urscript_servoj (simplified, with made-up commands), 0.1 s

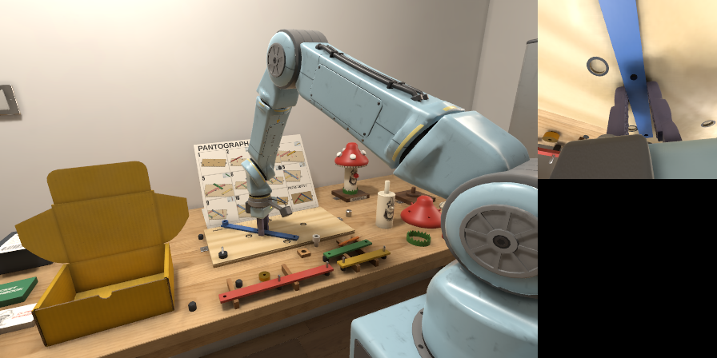R joints 76 55 -3 93 -5 37 -47, 177 -545 25, 0 0 -100, -70 -72 0, 21. Torso joints 511. Base. Camera 377 144 403, -30 -91 -29, -94 33 -5
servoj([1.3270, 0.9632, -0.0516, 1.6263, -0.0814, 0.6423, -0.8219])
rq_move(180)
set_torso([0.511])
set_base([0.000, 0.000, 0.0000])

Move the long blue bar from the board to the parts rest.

servoj([1.3265, 0.9589, -0.0521, 1.6282, -0.0824, 0.6442, -0.8222])
rq_move(254)
